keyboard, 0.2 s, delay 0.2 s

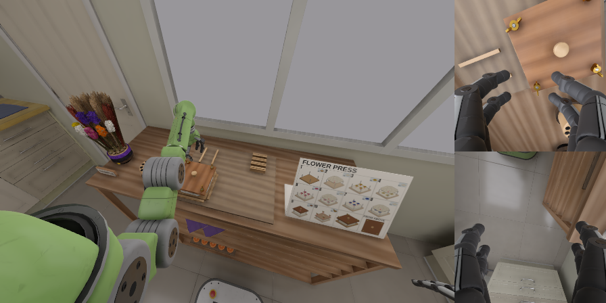R 585 599 -25, 0 100 0, 3 0 100, 126, tips 18 -74 147, 18 74 147, -18 74 147, -18 -74 147. L -180 577 576, 0 100 0, -59 0 -81, 59, tips 18 38 147, 18 -37 147, -18 -38 147, -18 37 147. Base. Camera 752, 0 70 71, 100 0 0

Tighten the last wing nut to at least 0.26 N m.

esc
